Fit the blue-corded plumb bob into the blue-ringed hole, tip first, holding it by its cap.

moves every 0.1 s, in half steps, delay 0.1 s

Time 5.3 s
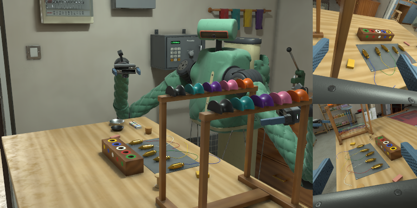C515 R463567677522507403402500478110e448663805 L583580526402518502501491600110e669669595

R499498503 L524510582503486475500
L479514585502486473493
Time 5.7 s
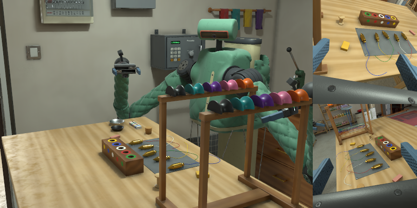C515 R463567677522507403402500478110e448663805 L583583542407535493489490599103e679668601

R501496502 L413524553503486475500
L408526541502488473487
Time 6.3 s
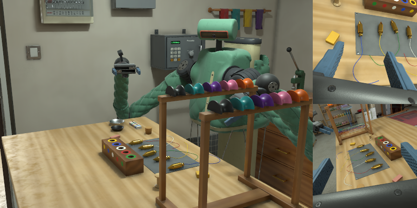C515 R462566676522507403402500478110e448663805 L555593553422560482472491596066e685649589

R502498503 L408548499502486473500
L416552492503486475500
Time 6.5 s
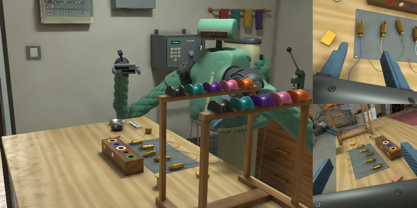C515 R462566677522507403402500478110e448663805 L545599553429568479466493594054e685638581

L427554488503486477490
L439554483504488479500
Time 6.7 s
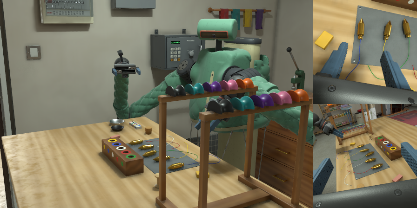C515 R463567676522507403402500478110e448663805 L537605552436574477461495592044e684625574

L449554482502490480500
L462552483502492485500
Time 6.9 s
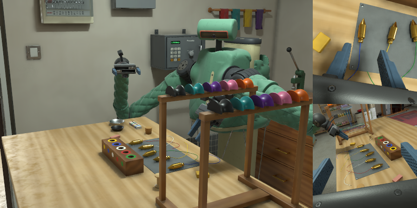C515 R463567677522507403402500478110e448663805 L531611550443579476457497590044e682610568

L473546486500494488500
L480542486500494493500e478328483
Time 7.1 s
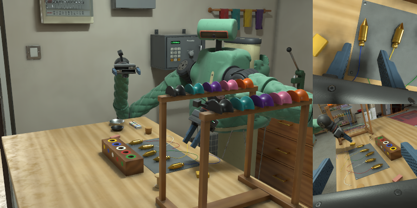C515 R463567677522507403402500478110e448663805 L527616548448582475454499589044e680594564

L483540487501496495500e467338487
L485540490e464380491
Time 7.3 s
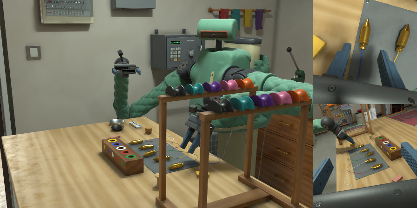C515 R463566677522507403402500478110e448663805 L524621547451583474453500588044e678579562

L488536496e465422493
L495520499e474458495
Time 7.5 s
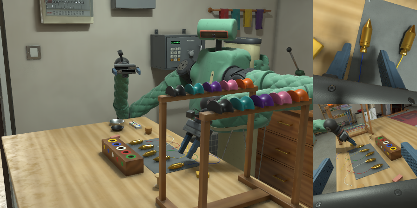C515 R463567677522507403402500478110e448663805 L523626546452584474452500588044e676567561

Le489476497
hold
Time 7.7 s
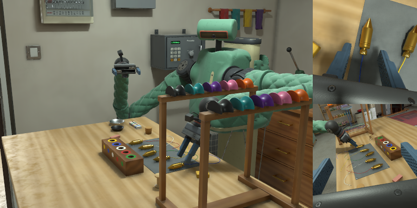C515 R462566677522507403402500478110e448663805 L522628545452584474452500588044e674564561

hold
L501496502499500498494
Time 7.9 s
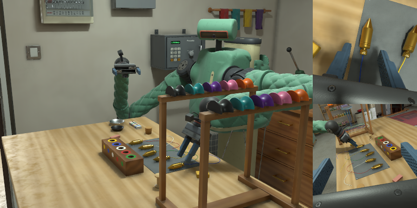C515 R463566677522507403402500478110e448663805 L522627545451583474453500588044e674564561

L501502502
L502506503500500500488
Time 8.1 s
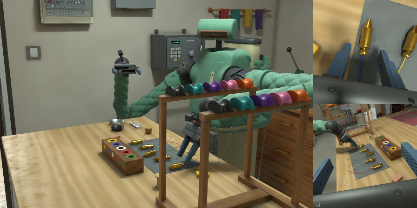C515 R463566677522507403402500478110e448663805 L522627545452584474453500588037e674563560

L504508502
L505506501500500500494
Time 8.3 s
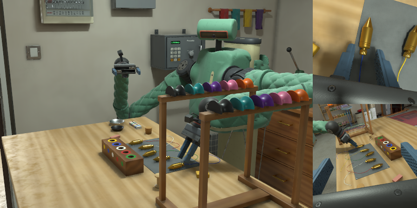C515 R462567677522507403402500478110e448663805 L522629545452584474453500588032e673563560

L504508502
L502508503
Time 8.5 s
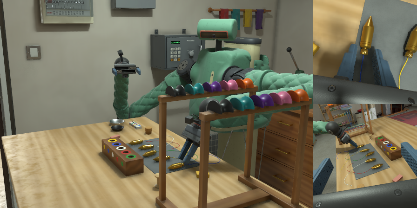C515 R463566676522507403402500478110e448663805 L522630545452584474453500588026e673564560

L502508503
L504506502
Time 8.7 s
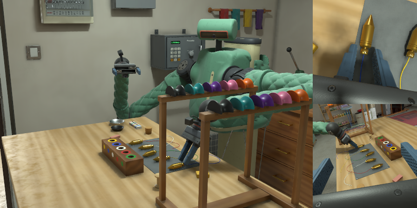C515 R463566677522507403402500478110e448663805 L522631545452584474453500588026e673563560

L504508502
L503508501
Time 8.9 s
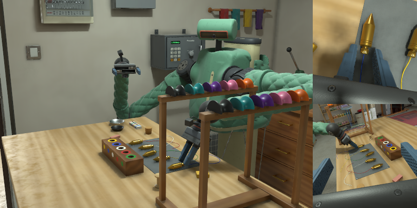C515 R463566677522507403402500478110e448663805 L522632545452584474453500588026e673563560

L503508501
L501506502
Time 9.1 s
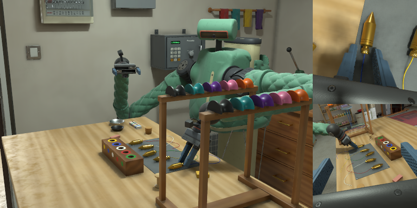C515 R463566677522507403402500478110e448663805 L522634545452584474453500588026e673563560

L502506503
L502508503
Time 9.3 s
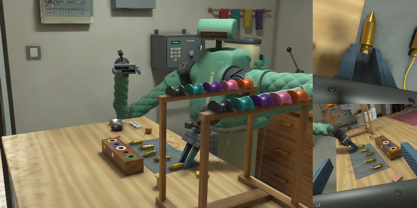C515 R463566677522507403402500478110e448663805 L522634545452584474453500588025e672563560

L504496502
hold
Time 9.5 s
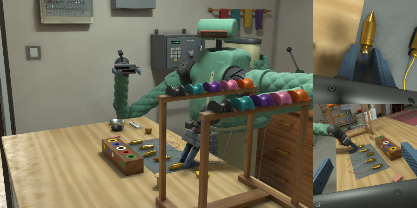C515 R463566677522507403402499478110e448663805 L522634545451583474453500588025e672563560

hold
hold
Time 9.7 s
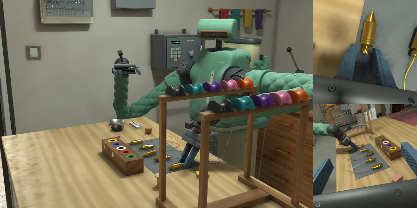C515 R462567676522507403402500478110e448663805 L522634545452584474453500588026e673563560

L501496502
hold
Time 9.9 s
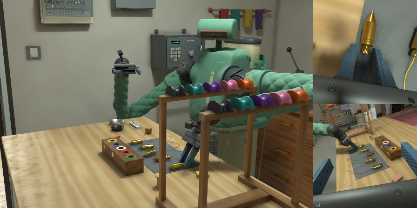C515 R463566677522507403402500478110e448663805 L522634545452584474453500588026e673563560

L501496502498500501497
L504496502498500501496
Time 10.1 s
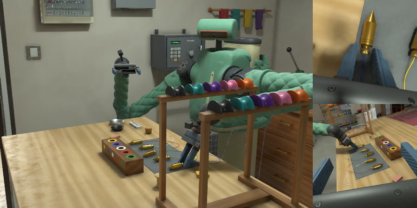C515 R463566677522507403402500478110e448663805 L522634545452584474453500588026e672562560

hold
L504496502500500500497
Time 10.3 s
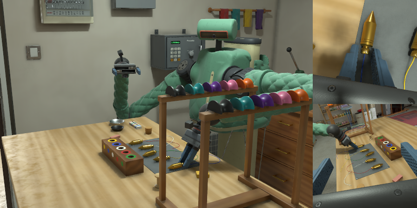C515 R463567677522507403402500478110e448663805 L522634545451583474453500588022e673563560

hold
L501496502500500500497
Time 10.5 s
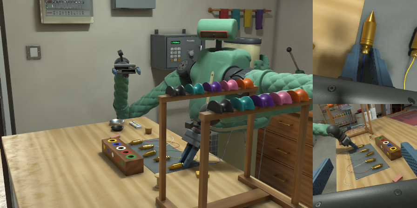C515 R463566677522507403402500478110e448663805 L522634545451583474453500588019e673564560

hold
L501496502500500500497
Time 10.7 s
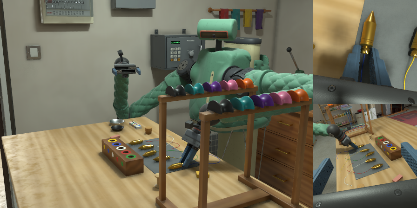C515 R463566677522507403402500478110e448663805 L522634545451583474453500588016e673563560

hold
L504496502500500500497
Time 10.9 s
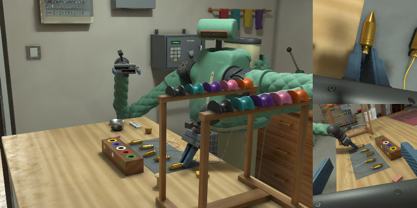C515 R463566677522507403402500478110e448663805 L522634545452583474453500588013e672563560

hold
hold
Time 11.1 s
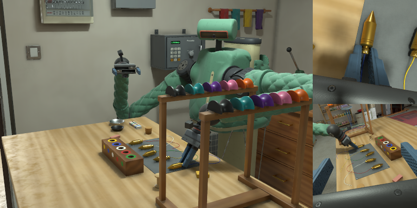C515 R463566677522507403402500478110e448663805 L522634545451584474453500588012e673563560

L504496502500500500496
L504496502500500500509
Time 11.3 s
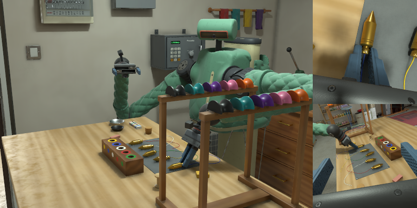C515 R463566677522507403402500478110e448663805 L522634545451583474453500588012e673563560

hold
hold
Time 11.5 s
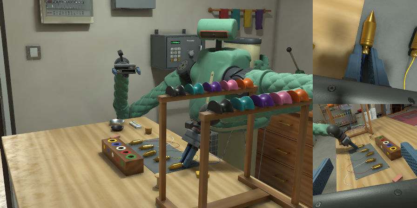C515 R463566677522507403402500478110e448663805 L522634545451584474453500588012e673564560

L501496502
hold
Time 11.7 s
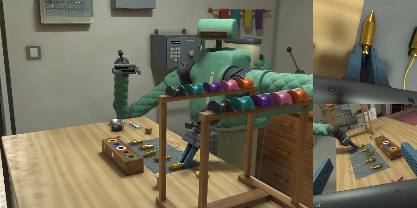C515 R463566677522507403402500478110e448663805 L522634545451584474453500588012e673564560

hold
hold
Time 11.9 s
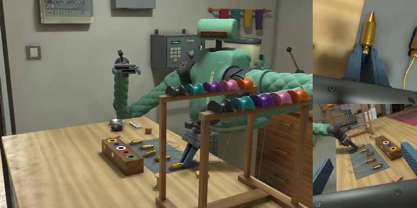C515 R463566677522507403402500478110e448663805 L522634545451584474453500588012e673563560

hold
L504496502
L505492504
hold
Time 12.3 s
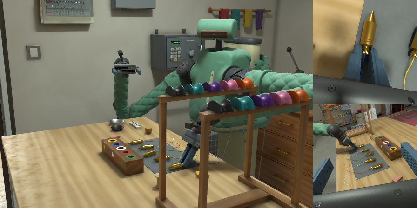C515 R463566677522507403402500478110e448663805 L522634545451584474453500588012e673563560

hold
hold
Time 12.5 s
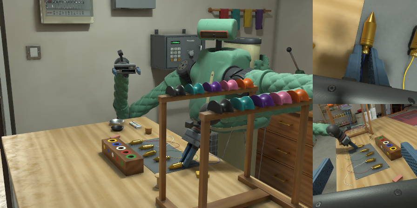C515 R463566677522507403402500478110e448663805 L522634546452584474453500588012e673564560

L498482501
L495468499
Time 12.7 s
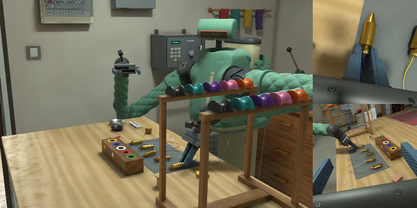C515 R463566677522507403402500478110e448663805 L522634546452584474453500588012e673564560

L491452496
L488446496
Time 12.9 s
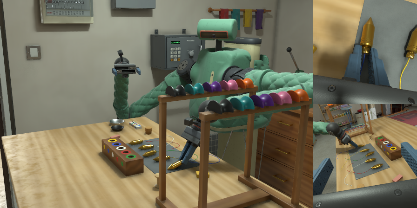C515 R463566677522507403402500478110e448663805 L521630545452584474453500588012e672562560

L488440496
L491440496
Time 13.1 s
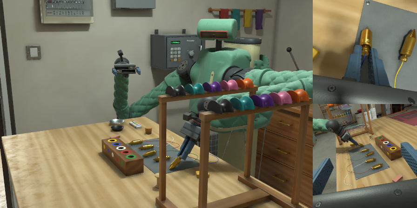C515 R463566677522507403402500478110e448663805 L520625544452584474453500588012e671558560

L493438497
L492434498
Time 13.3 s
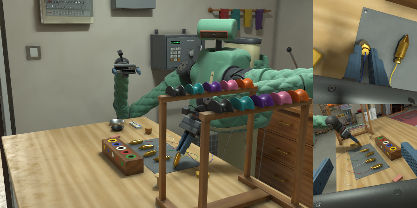C515 R463567677522507403402500478110e448663805 L519619544452584474453500588012e670555560

L479418503
L462408511498504501500
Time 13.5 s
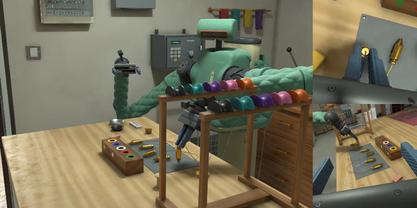C515 R463566676522507403402500478110e448663805 L518613543452584474453500588012e670552561

L439422530498506501500
L418454547500506500500
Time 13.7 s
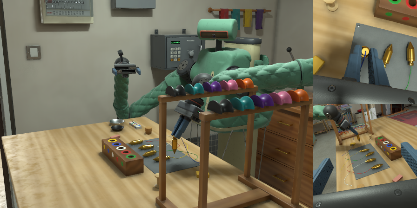C515 R463566677522507403402500478110e448663805 L513603544451583475454500589012e666543562

L407482559500506500500
L404494562498506501500e378420503
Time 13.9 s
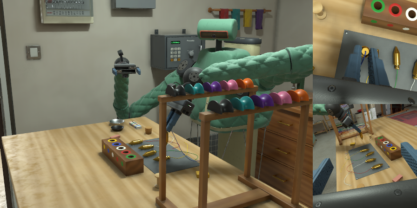C515 R463566677522507403402500478110e448663805 L503600550451584476456500590012e657531562

L407500563499506503500
L407500563501506502500
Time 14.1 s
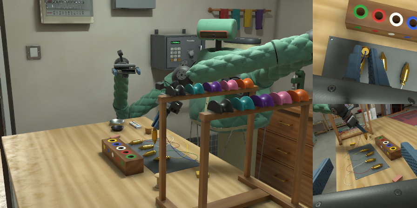C515 R462567676522507403402500478110e448663805 L493600556450584476458501591012e646522563

L408498560501506502500
L408498560498506501500
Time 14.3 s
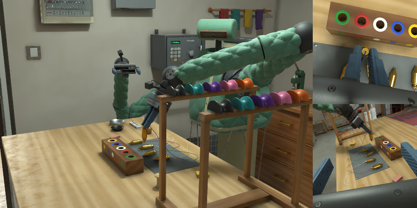C515 R463566676522507403402500478110e448663805 L483601562450584478459500591012e634516564

L423498554498506501500
L439496542499506503500
